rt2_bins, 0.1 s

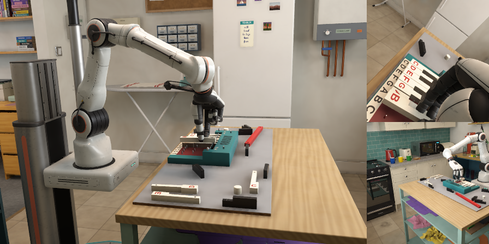R 516 1 87, -2 1 -100, 1 100 1, 8, tips 21 52 177, 33 80 179, 9 81 178, -14 61 80, -31 59 72. Base. Camera 766 -1240 434, -24 94 -22, 97 24 -3

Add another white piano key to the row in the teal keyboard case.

0 129 128 125 130 130 126 255 128 128 128 128 128 128 128 128 128 128 128 128 128 128 128 128 128 128
